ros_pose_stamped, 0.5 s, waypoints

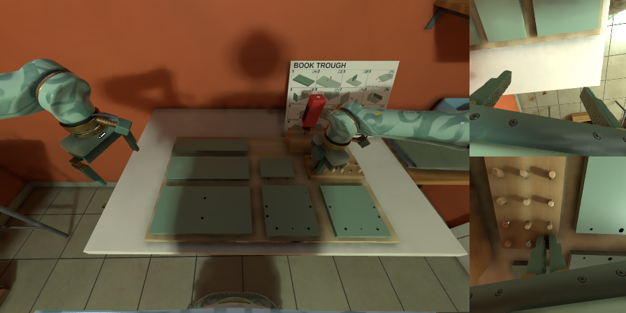R 504 -277 66, 1 1 -100, -97 -26 -1, 7. L 436 307 185, 0 -1 -100, -94 34 -1, 110. Base. Head 0 50. Camera 149 0 554, 64 0 -77, 0 -100 0
right_pose: {position: {x: 0.5038, y: -0.2771, z: 0.0655}, orientation: {x: -0.793, y: 0.610, z: 0.001, w: 0.006}}
right_gripper: {position: 0.0072}
left_pose: {position: {x: 0.4362, y: 0.3068, z: 0.1851}, orientation: {x: 0.573, y: -0.820, z: 0.004, w: 0.001}}
left_gripper: {position: 0.1100}
base: {forward: 0.0000, left: 0.0000, turn_left: 0.000}
head: {pan: 0.003, tilt: 0.872}

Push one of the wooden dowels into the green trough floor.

right_pose: {position: {x: 0.5037, y: -0.2771, z: 0.0772}, orientation: {x: -0.793, y: 0.609, z: 0.000, w: 0.007}}
right_gripper: {position: 0.0003}
left_pose: {position: {x: 0.4361, y: 0.3067, z: 0.1851}, orientation: {x: 0.573, y: -0.820, z: 0.004, w: 0.001}}
base: {forward: 0.0001, left: -0.0001, turn_left: 0.000}
